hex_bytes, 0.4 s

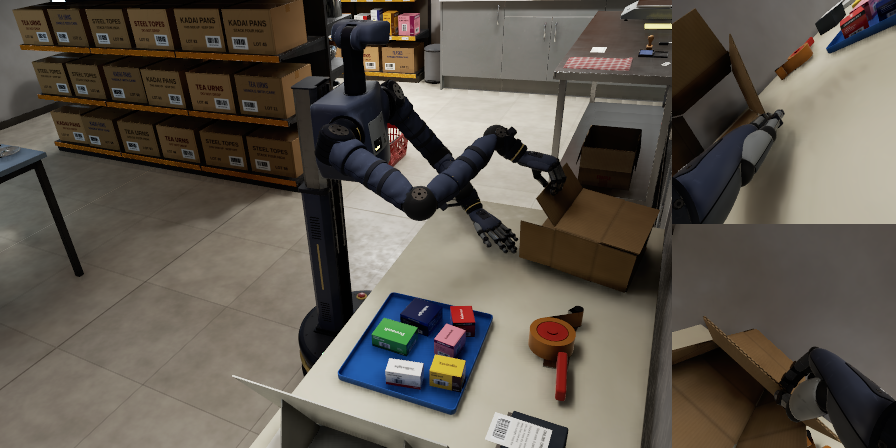R 558 766 1457, 31 94 -15, 85 -34 -40, 0, tips 16 42 122, 17 55 124, 4 55 124, -12 51 121, -27 54 108. L 411 1033 1565, 12 97 -22, -49 25 84, 28, tips 55 -104 74, 27 -143 97, 0 -150 105, -17 -137 105, -40 -122 85. Base. Camera 1786, -4 49 87, 100 9 0

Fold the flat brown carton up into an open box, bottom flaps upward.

8367FE7218407E1882FFF8008008008008008008008008007F8833820800800800426B1A685800800800B2480080080080080080082C7D97D47F479F7A1800800800800800800
